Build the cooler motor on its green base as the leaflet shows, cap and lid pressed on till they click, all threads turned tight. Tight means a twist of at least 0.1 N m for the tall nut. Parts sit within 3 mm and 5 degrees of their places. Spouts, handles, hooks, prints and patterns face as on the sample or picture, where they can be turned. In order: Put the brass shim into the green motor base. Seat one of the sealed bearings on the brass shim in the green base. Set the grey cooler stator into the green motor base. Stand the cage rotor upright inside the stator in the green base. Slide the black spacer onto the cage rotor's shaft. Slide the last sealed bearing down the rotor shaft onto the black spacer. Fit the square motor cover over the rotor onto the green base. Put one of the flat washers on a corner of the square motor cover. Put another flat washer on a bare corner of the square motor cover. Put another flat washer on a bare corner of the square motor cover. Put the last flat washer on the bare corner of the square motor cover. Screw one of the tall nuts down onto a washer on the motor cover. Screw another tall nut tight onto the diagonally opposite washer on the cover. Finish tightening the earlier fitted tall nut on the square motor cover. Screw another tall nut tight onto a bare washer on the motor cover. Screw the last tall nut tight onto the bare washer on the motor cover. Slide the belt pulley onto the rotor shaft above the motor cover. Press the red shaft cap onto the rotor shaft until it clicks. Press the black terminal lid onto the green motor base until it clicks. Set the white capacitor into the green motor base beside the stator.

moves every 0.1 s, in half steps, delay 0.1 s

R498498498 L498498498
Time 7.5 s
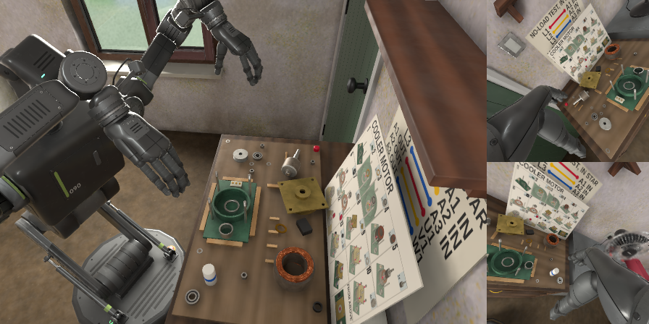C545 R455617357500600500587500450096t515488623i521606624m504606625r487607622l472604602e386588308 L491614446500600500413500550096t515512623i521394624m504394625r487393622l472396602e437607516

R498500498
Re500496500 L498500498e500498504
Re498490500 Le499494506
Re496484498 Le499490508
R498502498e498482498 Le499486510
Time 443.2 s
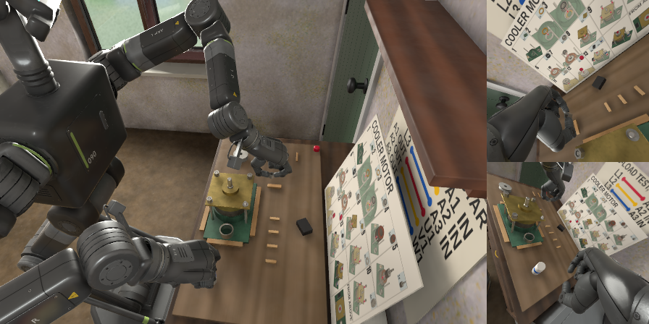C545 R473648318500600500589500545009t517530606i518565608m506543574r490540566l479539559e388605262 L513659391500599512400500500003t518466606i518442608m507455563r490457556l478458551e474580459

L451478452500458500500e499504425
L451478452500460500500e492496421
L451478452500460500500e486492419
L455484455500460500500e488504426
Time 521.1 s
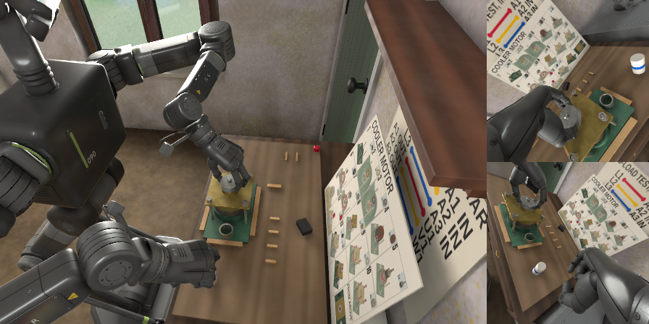C545 R473648318500600500589500546009t517530606i518565608m506543574r490540566l479539559e388606262 L486657386507600504412505546036t515478623i524429625m506427625r490457556l478459551e478602473

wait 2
L499500504
Lt501483496i499509498m500510497
Lt499500500i500501500m500501500
Lt500501500i500499500m500499500
Lt500501500i500499500m500498500
Lt500501500i500498500m500498500
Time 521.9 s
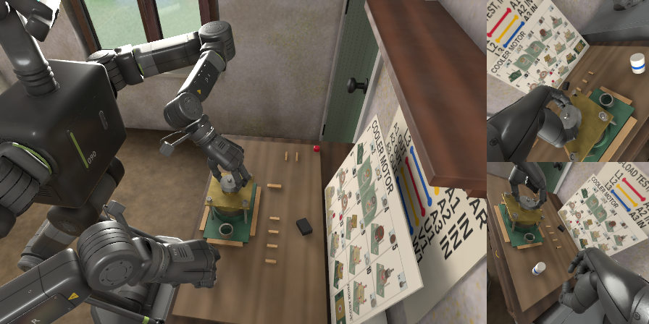C545 R473648318500600500589500546009t517530606i518565608m506543574r490540566l479539559e388605262 L486657386507600504412504547039t515480624i524427625m506426625r490457556l478459551e478601473

Lt500502500i500498500m500497500
Lt500509500i499492500m500491500r500501504l500500502
Lt500510501i499490500m500492500l500501503
Lt500507501m500496500r500502507l501502506
Lt500501501i500498500r500500504
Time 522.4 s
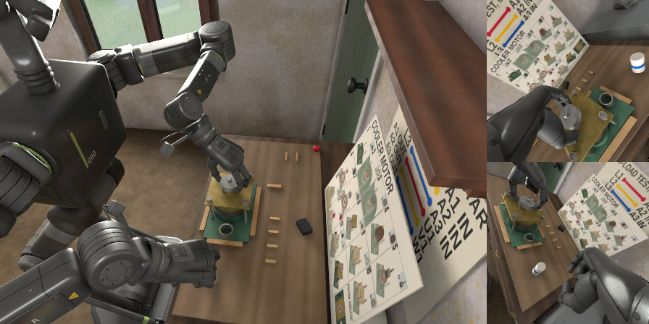C545 R473648318500600500589500546009t517530606i518565608m506543574r490540566l479539559e388605262 L486658386506600504412504546054t515487624i524419625m506418626r490458559l478459553e478602473

L498490501i500502500r500499503l500500503
L499478502r500500502l500500502
L499468502l500500502
L499464502
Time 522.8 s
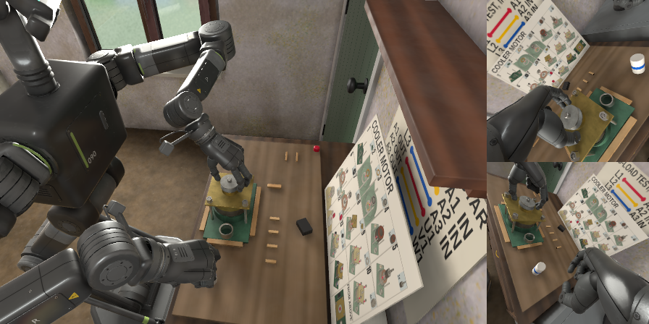C545 R473648318500600500589500546009t517530606i518565608m506543574r490540566l479539559e388605262 L486656386506600504412504547056t515489625i524418625m506418626r490458563l478460557e477601473

L499470502r500501501
Lr500501501
hold
Lr500500501l500500501
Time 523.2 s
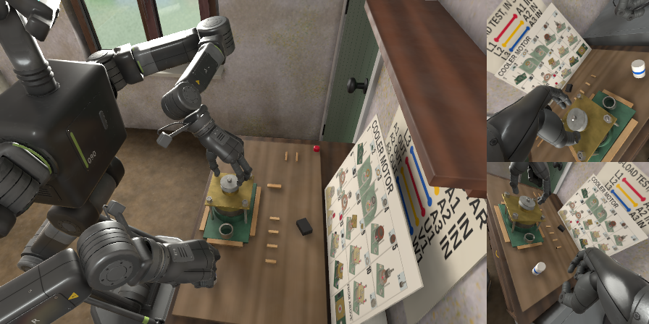C545 R473648318500600500589500546009t517530606i518565608m506543574r490540566l479539559e388605262 L486651386506600504412504547056t515489625i524418625m506418626r490459565l478461559e477598474

Lr500500501
L499494504t500498500i500503500m500503500
L507478510t500493500i500508500m500509500
L521466521t500489500i500512500m500512500
L548478543t500489500i500511500m500511500
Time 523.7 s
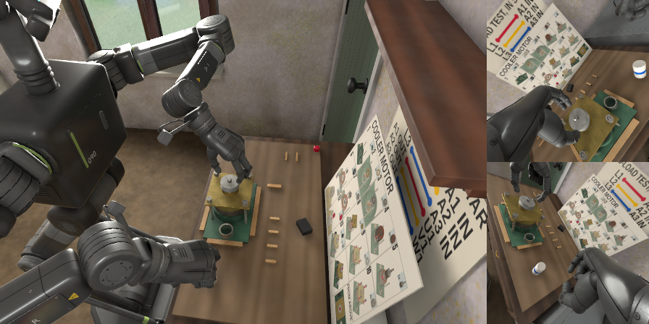C545 R473648318500600500589500546009t517530606i518565608m506543574r490540566l479539559e388605262 L487648387506600504412504547047t515485625i524423625m506423626r490460566l478461560e477597474

L569504564499500502500t500496500i500505500m500506500
L585524579497500503500t500496500i500503500m500503500e472526579
L587528580t500496499i500502500m500503499
L586528577498500501500t501486497i499507499m500507498r500500498l501500498
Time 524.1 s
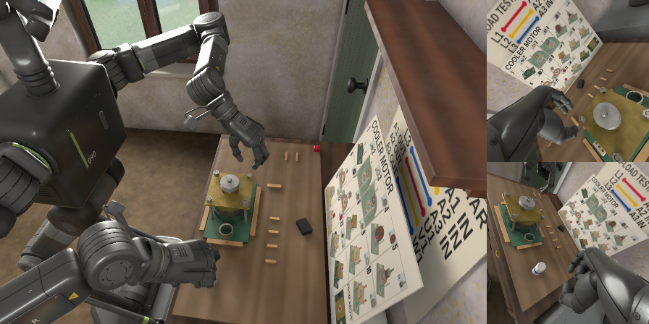C545 R473648318500600500589500546009t517530606i518565608m506543574r490540566l479539559e388606262 L501650399505600503411503546031t515477625i524431625m506432626r490460566l478461560e473600487

L584528577499500502500t500496499i500501500m500502499r499500500l501500500
L584528577t500501500m500498500r500500501
L586528577498500501500m500496501r500500501
L586528577498500501500e481514530
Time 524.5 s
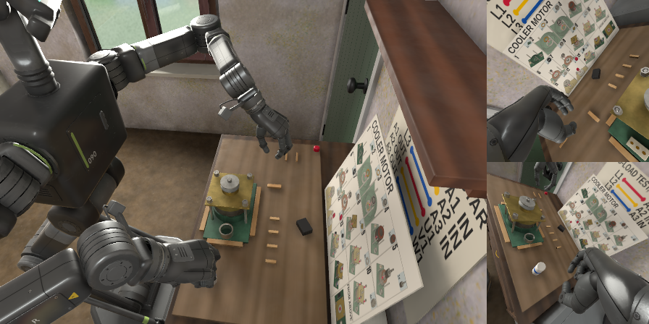C545 R473648318500600500589500546009t517530606i518565608m506543574r490540566l479539559e388606262 L516655412503600503412502547021t515471623i523434625m506435624r490460566l479461559e467605498

L586528577498500501500
L584528577
L584530577499500502500
L584526577498500501500
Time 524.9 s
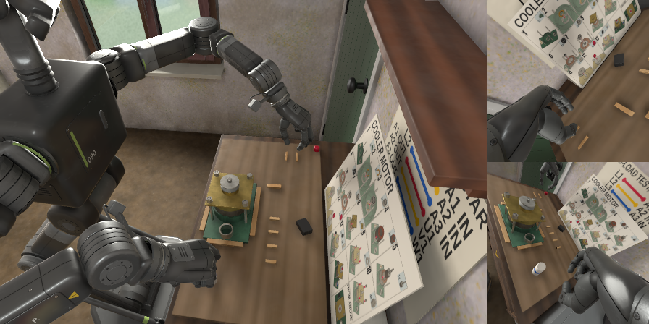C545 R473648318500600500589500546009t517530606i518565608m506543574r490540566l479539559e388605262 L533661427502600502412501547026t515474624i524433625m506432625r490460566l479461560e465608502

L582528574498500501500
L578532569
L567536562500500500500
L544542542
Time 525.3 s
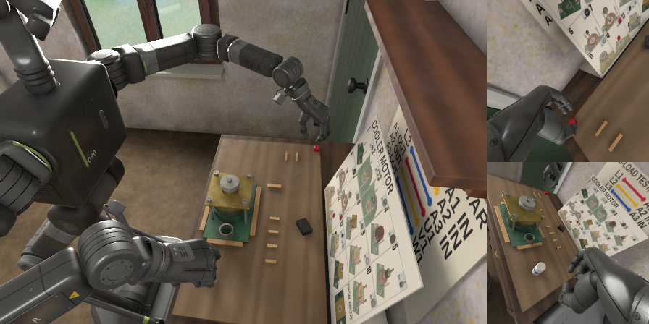C545 R473648318500600500589500546009t517530606i518565608m506543574r490540566l479539559e388605262 L552668443500600500412500547026t515474624i524433625m506432625r490460566l479461560e466613500

L521542521
L507528506
L501510502
L499502502
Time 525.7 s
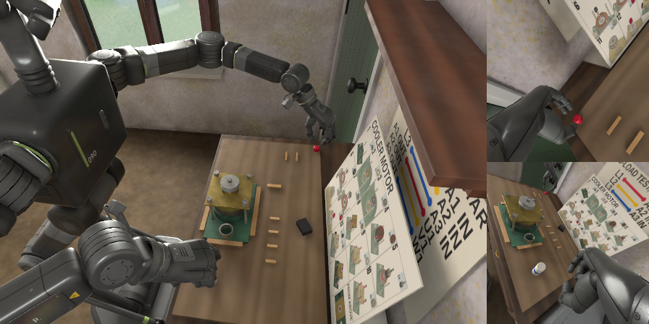C545 R473648318500600500589500546009t517530606i518565608m506543574r490540566l479539559e388605262 L556675447500600500412500547026t515474624i524433625m506432625r490460566l479461560e468618497

hold
hold
hold
hold
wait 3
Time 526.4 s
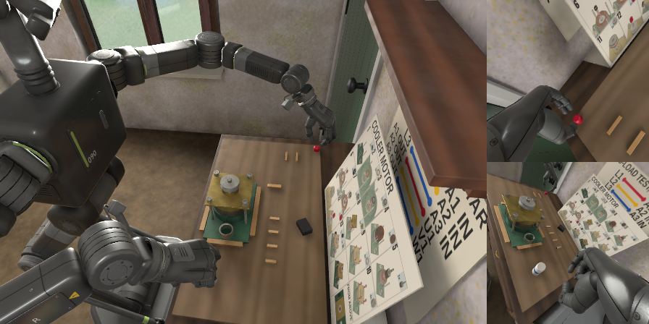C545 R473648318500600500589500546009t517530606i518565608m506543574r490540566l479539559e388605262 L557676448500600500412500547026t515474624i524433625m506432625r490460566l479461560e468618497

L496496499
hold
L498498501
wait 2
L498512499e502498499
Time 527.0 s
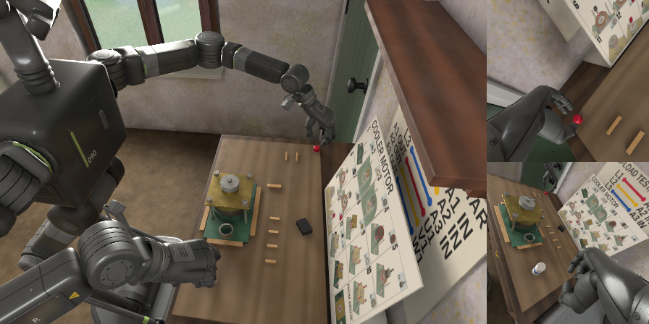C545 R473648318500600500589500546009t517530606i518565608m506543574r490540566l479539559e388605262 L556676447500600500412500547026t515474624i524433625m506432625r490460566l479461560e468618497

L499524498
L499534498
L498528499
L496520501
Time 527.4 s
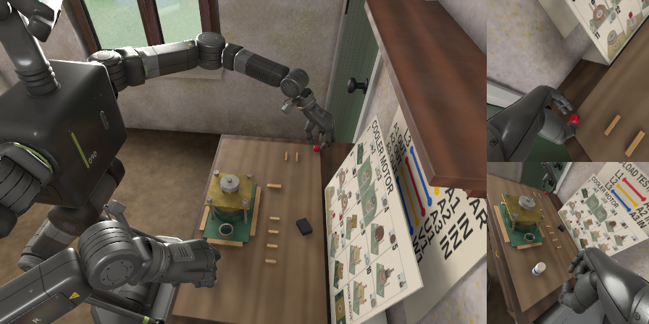C545 R473648318500600500589500546009t517530606i518565608m506543574r490540566l479539559e388606262 L557679447500600500412500547026t515474624i524433625m506432625r490460566l479461560e468619497

hold
hold
hold
Lt500496500i500504500m500505500
hold
